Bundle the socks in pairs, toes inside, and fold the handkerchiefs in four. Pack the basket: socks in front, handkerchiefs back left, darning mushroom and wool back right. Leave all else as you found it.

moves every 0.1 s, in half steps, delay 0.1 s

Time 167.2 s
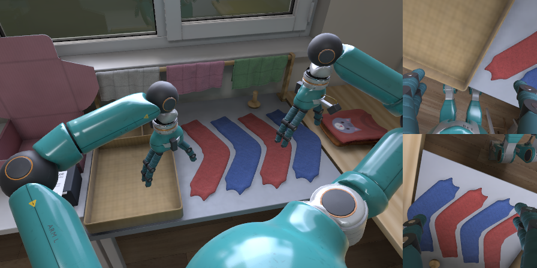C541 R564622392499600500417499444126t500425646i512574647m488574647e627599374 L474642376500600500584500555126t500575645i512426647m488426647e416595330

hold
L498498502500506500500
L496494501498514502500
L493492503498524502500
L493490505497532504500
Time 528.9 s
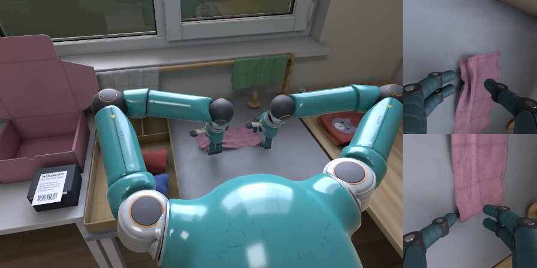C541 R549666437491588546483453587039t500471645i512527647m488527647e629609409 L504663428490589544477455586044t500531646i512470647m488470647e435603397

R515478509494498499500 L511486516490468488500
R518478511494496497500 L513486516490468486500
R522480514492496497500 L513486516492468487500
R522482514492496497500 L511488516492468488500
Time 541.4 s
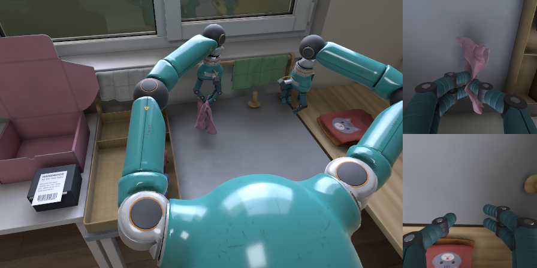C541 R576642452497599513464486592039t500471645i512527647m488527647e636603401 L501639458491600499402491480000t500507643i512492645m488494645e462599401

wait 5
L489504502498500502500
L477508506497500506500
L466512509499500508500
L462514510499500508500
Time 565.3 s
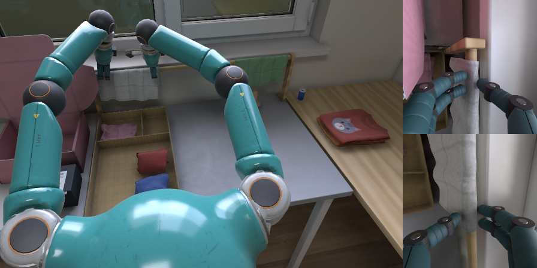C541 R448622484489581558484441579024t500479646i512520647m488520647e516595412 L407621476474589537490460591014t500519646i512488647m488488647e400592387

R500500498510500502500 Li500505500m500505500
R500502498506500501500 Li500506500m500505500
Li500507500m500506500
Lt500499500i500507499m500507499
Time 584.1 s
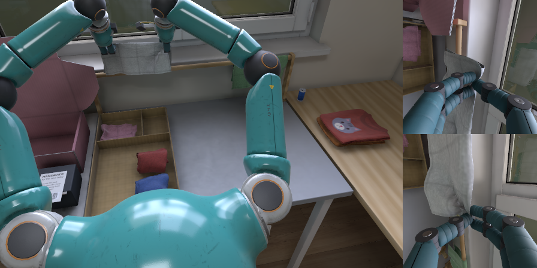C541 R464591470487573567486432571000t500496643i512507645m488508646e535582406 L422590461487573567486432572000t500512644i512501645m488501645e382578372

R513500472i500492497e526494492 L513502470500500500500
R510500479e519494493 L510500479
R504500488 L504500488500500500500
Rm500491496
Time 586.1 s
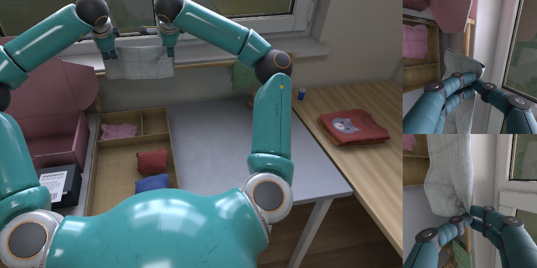C541 R468591463487572568486431571000t500496643i512507646m488507646e541581405 L426590454487572568486431571000t500512644i512501645m488501645e380578371

B500484500
B500480500
B500476500
B500472500
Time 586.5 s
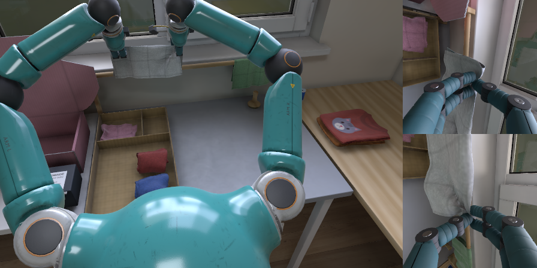C541 R476591464487572568486431571000t500496643i512507646m488507646e548581406 L433590455487572568486431571000t500512644i512501645m488501645e386578372

B501470500
B501468500
B500465500
B500464500
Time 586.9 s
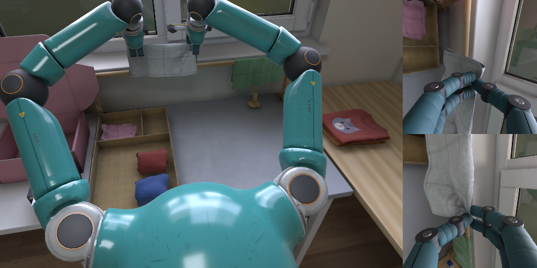C541 R489591468487572568486431571000t500496643i512507646m488507646e560581409 L446590458487572568486431571000t500512644i512501645m488501645e399578375

B500463500
B500462500
B500462500
B501463500
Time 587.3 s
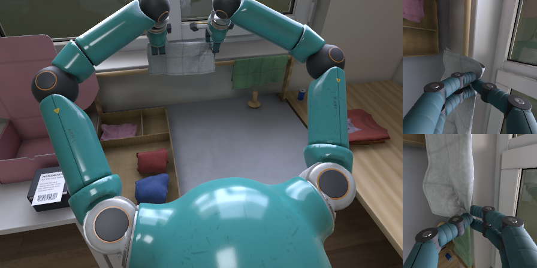C541 R505591471487572568486431571000t500496643i512507646m488507646e576581412 L463590462487572568486431571000t500512644i512501645m488501645e415578378

B501464500
B500466500
B500468500
B500470500
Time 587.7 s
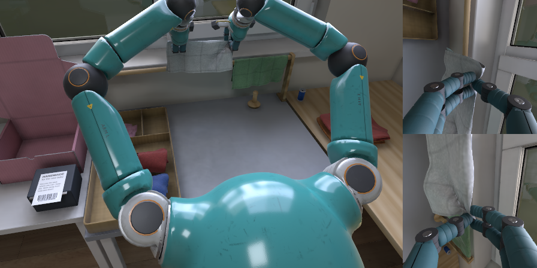C541 R520591474487572568486431571000t500496643i512507646m488507646e592581415 L478590465487572568486431571000t500512644i512501645m488501645e430578382

B500473500
B500476500
B500480500
B500484500
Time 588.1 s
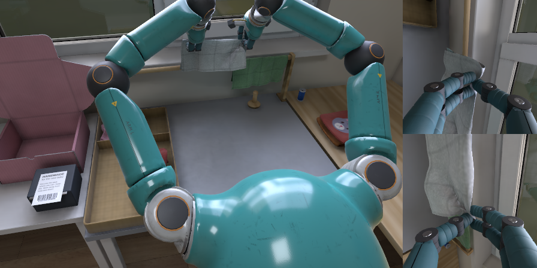C541 R532591476487572568486431571000t500496643i512507646m488507646e603581418 L489590467487572568486431571000t500512644i512501645m488501645e442578384

B500488500
B500492500
hold
hold
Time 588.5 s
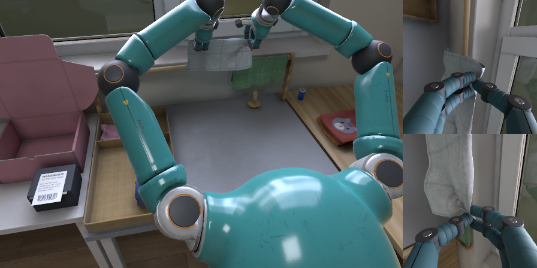C541 R536591477487572568486431571000t500496643i512507646m488507646e609581419 L494590468487572568486431571000t500512644i512501645m488501645e448578385

hold
hold
R502518500494500499500 L502518500496500499500
R502536500490500498500 L500538500490500498500
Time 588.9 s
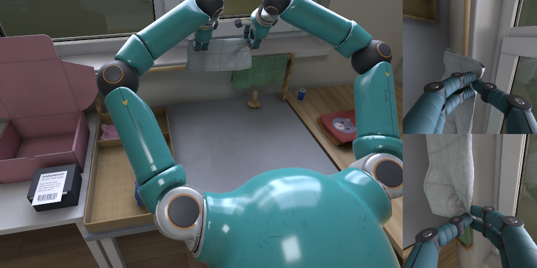C541 R536592477487573568486431571000t500496643i512507646m488507646e609581419 L493591468487573568486431571000t500512644i512501645m488501645e448578385

R502552502486500498500 L500554502484500497500
R504560501482500497500 L500560502482500497500
R506564501480500497500 L502564502482500497500
R504564501480500497500 L500564502482500497500
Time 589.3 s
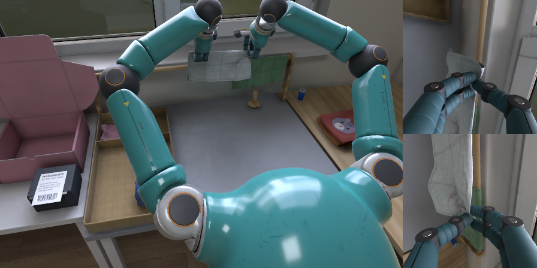C541 R537603477489580559484440579000t500496643i512507646m488507646e609585421 L494603468488580559485440579000t500512644i512501645m488501645e447582388

R504562501482500497500e500520510 L500564502483500495500
R502562500482500497500e501518508 L500564502483500495500
R504564501482500497500 L500564502482500497500
R504566501484500497500 L500566502482500497500
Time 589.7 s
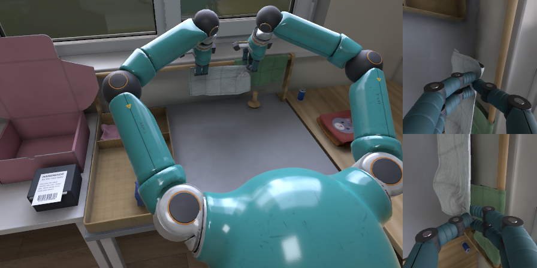C541 R537617477491588547483452586000t500496643i512507646m488507646e609590424 L494617468491587548483452586000t500512644i512501645m488501645e447587391

R502564502486500498500 L500566500486500498500
R502564500488500496500 L498564500490500498500
R502564500490500496500 L498564500490500498500
R502562502492500499500 L498564502490500498500e495520505
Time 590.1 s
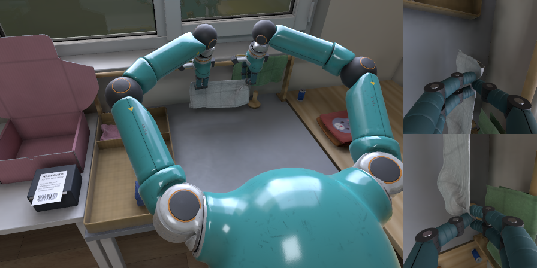C541 R538632477493592538482461590000t500496643i512507646m488507646e609596426 L494631468492592539483461590000t500512644i512501645m488501645e446593394

R502552502492500499500 L498554502492500499500e497518506
R502538500494500499500 L498538500494498499500
R500520500e502502500 L498520500
hold
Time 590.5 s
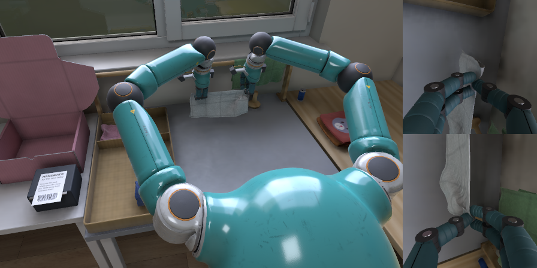C541 R538642477493594533482466592000t500496643i512507646m488507646e609602428 L494642468493594534482466592000t500512644i512501645m488501645e446598395

hold
hold
hold
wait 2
R502510500 L500510498
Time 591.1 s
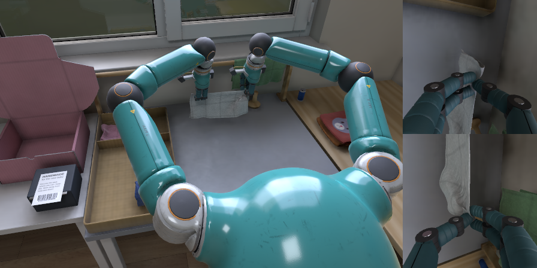C541 R538642477493594534482466592000t500496643i512507646m488507646e609601428 L494642468493594534482466592000t500512644i512501645m488501645e446598396

R502522498 L500522498
R501530494 L501530494
R502530488 L502530488500502498500
R504524478502500500500 L503526480
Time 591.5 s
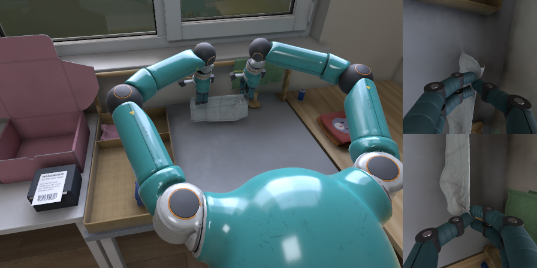C541 R538647476493594534482466592000t500496643i512507646m488507646e610603428 L494647467493594534482466592000t500512644i512501645m488501645e445600396

R505520470 L507522473502500500500
R508518467502500500500 L508518467
R506516464502500500500 L508516465502500500500
R506516464502500500500 L506516464504500501500
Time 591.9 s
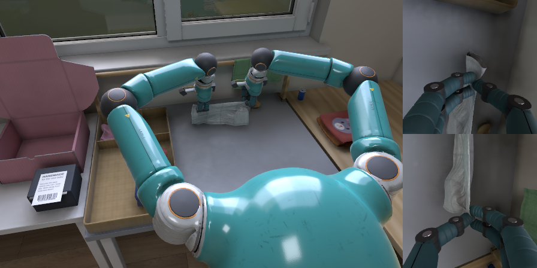C541 R539651469493593535482464592000t500496643i512507646m488507646e614605428 L495651461493594535482465592000t500512644i512501645m488501645e441602394

R506516466504500501500 L506516464
R505520468 L508520467502500500500
R505524468502500502500e515502496 L507522469502500500500
R507524471502500502500e513500496 L507524471502500500500
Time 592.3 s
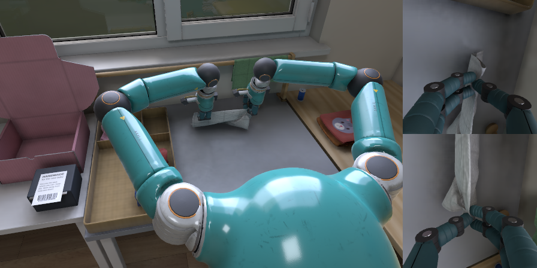C541 R540655462493592538482462591000t500496643i512507646m488507646e618606427 L497656454493593537482462591000t500512644i512501645m488501645e438602392

R507524471502500500500 L507524471502500500500
R505526470502500500500 L505526470502500500500
R505524470502500500500 L505526470502500500500
R505524470502500500500 L505526470504500501500
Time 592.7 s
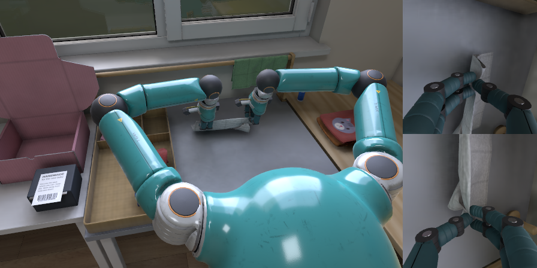C541 R542661456492592539483460590000t500496643i512507646m488507646e621607427 L498661447493592539482460590000t500512644i512501645m488501645e436604391

R505526470504500501500 L507526471
R505526470 L507526471502500500500e496500497
R505526470502500500500 L507526473502500500500
R505524470502500500500 L507522471502500500500
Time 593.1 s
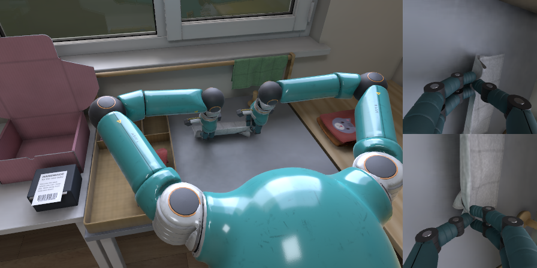C541 R543666449492591541483458589000t500496643i512507646m488507646e622609427 L499667441492591541482458589000t500512644i512501645m488501645e434605390

R505522470502498500500 L505522468502500500500
R507518469 L506520466
R508514467 L508516467
R505512470e500500500 L507510473
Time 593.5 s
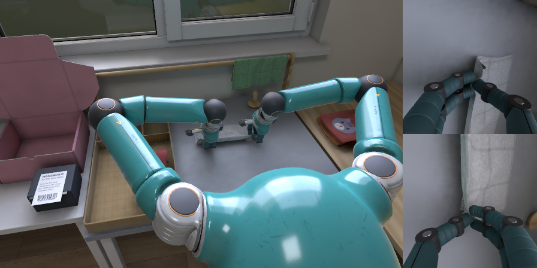C541 R544671443492590543482457588000t500496643i512507646m488507646e623611427 L501671434492590542482457588000t500512644i512501645m488501645e434607390

R504508478e498496500 L506508479
L502504488
hold
R500500500
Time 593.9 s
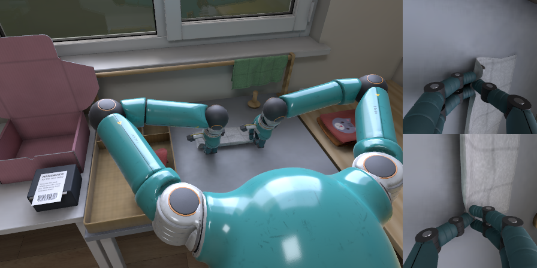C541 R545672439492590543482457588000t500496643i512507646m488507646e623611427 L502673430492590542482457588000t500512644i512501645m488501645e434607390

hold
R500500500502500500500
L500500500502500500500
hold
hold
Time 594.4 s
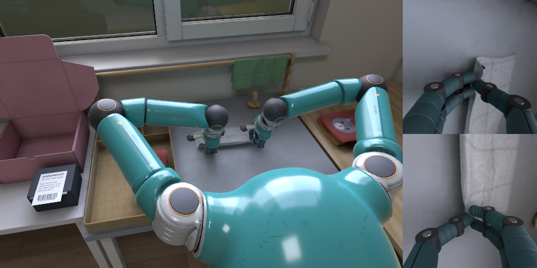C541 R545672439492590543482456588000t500496643i512507646m488507646e623611427 L502672430492590543482456588000t500512644i512501645m488501645e434607390

R501500496 L500500498m500506497
R501498494t500503498i500496498m500495497 L501498496t500493498i500503498m500501498
R501496494t500495501i500502500m500502500 L501496494t500499500i500493500m500492500
R501496496t500491502i500505501m500505500 L501496494t500501502i500487501m500487502
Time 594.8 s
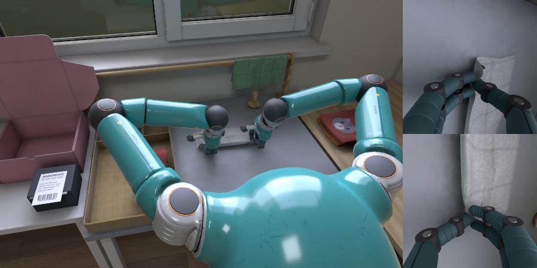C541 R545672438492590543482456588000t500495643i512507646m488507646e623611427 L502672430492590543482456588000t500512644i512500646m488500645e434607390

R501496496t500486503i500511501m500510501 L501496494t500507502i500483501m500483502
R501496494t500492502i500507501m500506501 L501496494t500505502i500489502m500489502
R501496494t500491501i500509501m500509501 L503496494t500508500i500489500m500490500
R501496494t500496500i500504500m500504500 L503496496t500503500i500496500m500496500
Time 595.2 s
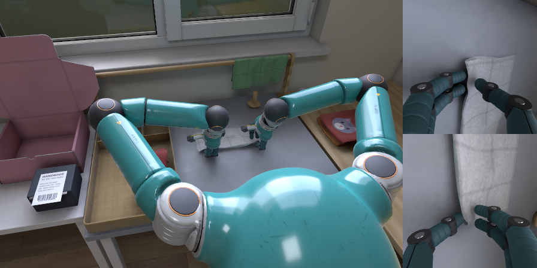C541 R545671437492590543482456588014t500484645i512515646m488515647e623610427 L502671428492590543482456588014t500516646i512485647m488485647e434607390

R501496494t500493500i500507500m500508500 L501496496t500507500i500493500m500493500
R501496496 L501496496
Rm500504500 L501498496
hold
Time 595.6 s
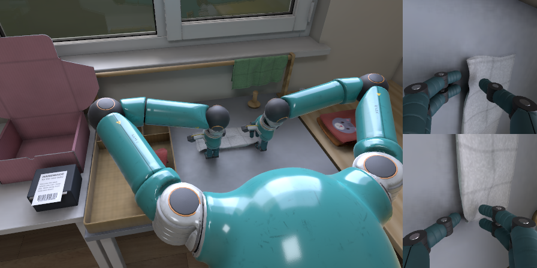C541 R546670436492590543482456588028t500477646i512522647m488522647e624610427 L502671427492590543482456588028t500523646i512479647m488478647e434606390

L500500500
hold
R500498498t500496500i500504500m500504500 L500496500t500504500i500496500m500496500
R502488498t500495500i500505500m500505500 L500484498t500505500i500495500m500495500
R505474497 L501470496t500503500i500497500m500497500
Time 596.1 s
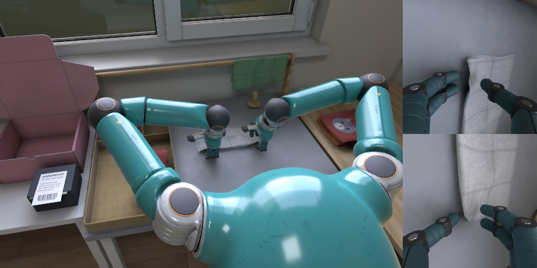C541 R546670436492590543482456588033t500475646i512524647m488524647e624610427 L502670427492590543482456588033t500525646i512476647m488476647e434606390

R510464500 L505462497498494498500t500506500i500493500m500494500
R513462504 L508464503495486495500t500505500e510476500
R518464511498502500500 L509472510493476493500
R523468518 L510482514491470490500
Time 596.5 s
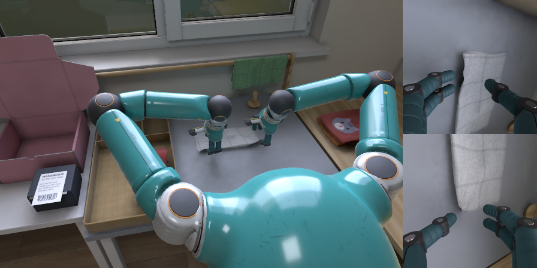C541 R548662436492590543482456588039t500471646i512527647m488527647e626606425 L503662427491591540475459588045t500531646i512469647m488470647e435602389

R526472525498500500500 L511486516492468488500
R526472527496500499500 L511486516492468487500
R526472527e529488483 L511486516492468488500
R528472527498500500500e530486481 L509488518494466489500
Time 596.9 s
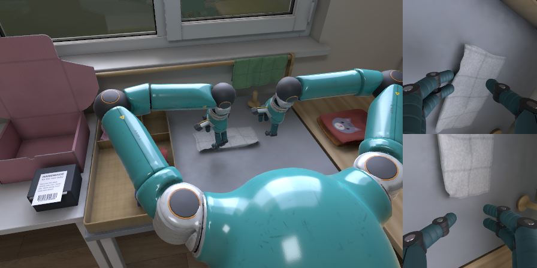C541 R554656441492591541483458589039t500471646i512528647m488527647e633604421 L506659430491594532451468581047t500533646i512468647m488469647e438601392

R528472527 L511486518494466489500
R528474527498500500500 L511486516492468488500
R528474527 L511486516492468488500
R528472527498500500500 L510486516492468488500
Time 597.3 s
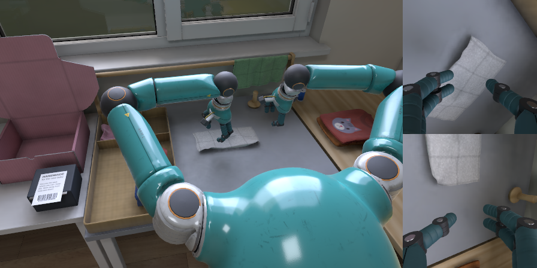C541 R560650447492591540483459590039t500471646i512528647m488527647e638602417 L508656434492597524430477567047t500533646i512468647m488469647e442600394

R526472527496500497500 L510486516492468488500
R526472527 L510488516494468489500
R526472527498500500500 L511488516494468489500
R528472527 L511488516492468488500
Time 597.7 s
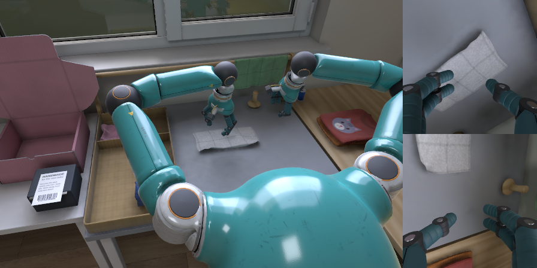C541 R565644453493592538482461590039t500471646i512528647m488527647e642601415 L510653437495598517414487549047t500533646i512468647m488469647e445600396

R528472527498500500500 L511492516493466491500
R528472527 L512496514493466495500e521492508
R528474527498500500500 L514496514492466497500
R528474527498500500500e505492493 L514496514494466497500
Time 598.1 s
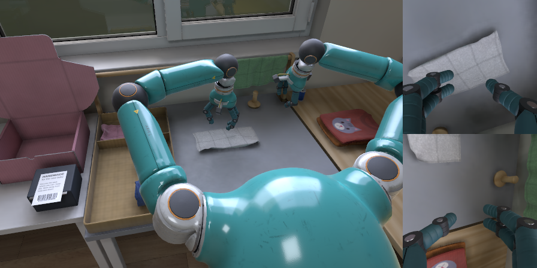C541 R572637459492593537482463591039t500471646i512528647m488527647e644600413 L513652440498599510404495526047t500533646i512468647m488469647e449600397

R526472527498500498500e501486494 L514498514494466497500
R526472525498502498500 L514500513492466497500
R528474527496502499500 L514498513493466495500
R526472527 L514498513495466495500
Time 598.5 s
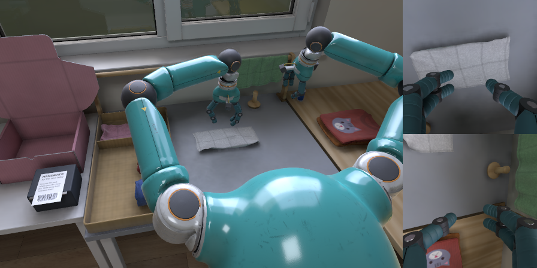C541 R577631465493593535482465592039t500471646i512528647m488527647e645599411 L516651443498600504400498500047t500533646i512468647m488469647e454599400

R521476522 L510498512494472497500
R516484515 L507498507496480497500
R509492508 L503500505498488500500
hold
